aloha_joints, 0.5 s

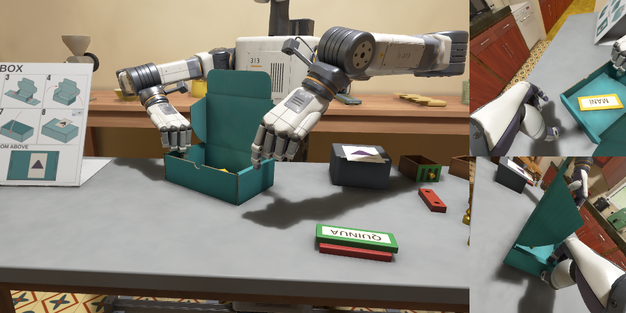R joints 77 35 -77 92 95 -55 -22, 573 -29 46, 3 10 -99, 29 95 11, 0, tips 17 35 124, 17 53 126, 7 45 63, -10 43 56, -22 41 51. L joints 99 52 -97 84 107 -57 16, 624 231 107, -23 -28 -93, -93 34 13, 42, tips 15 -8 125, 15 -85 126, 6 -44 74, -10 -40 66, -22 -39 59. Torso joints 578. Base. Camera 1151 444 287, -83 -46 -31, -49 87 1
[1.730, 0.911, -1.701, 1.458, 1.872, -1.003, 0.272, 0.43, 0.015, -0.008, 0.125, 0.015, -0.085, 0.126, 0.006, -0.044, 0.074, -0.010, -0.040, 0.066, -0.022, -0.039, 0.059, 1.346, 0.607, -1.342, 1.597, 1.654, -0.962, -0.390, 0.00, 0.017, 0.035, 0.124, 0.017, 0.053, 0.126, 0.007, 0.045, 0.063, -0.010, 0.043, 0.056, -0.022, 0.041, 0.051, 0.578, 0.000, 0.000, 0.000]

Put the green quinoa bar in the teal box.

[1.728, 1.033, -1.762, 1.420, 1.727, -0.859, 0.468, 0.43, 0.015, -0.007, 0.125, 0.015, -0.085, 0.126, 0.006, -0.044, 0.074, -0.010, -0.040, 0.066, -0.021, -0.039, 0.059, 1.341, 0.604, -1.346, 1.591, 1.652, -0.960, -0.394, 0.00, 0.022, 0.056, 0.116, 0.020, 0.031, 0.116, 0.007, 0.045, 0.063, -0.010, 0.043, 0.056, -0.021, 0.041, 0.051, 0.578, 0.000, 0.000, 0.000]
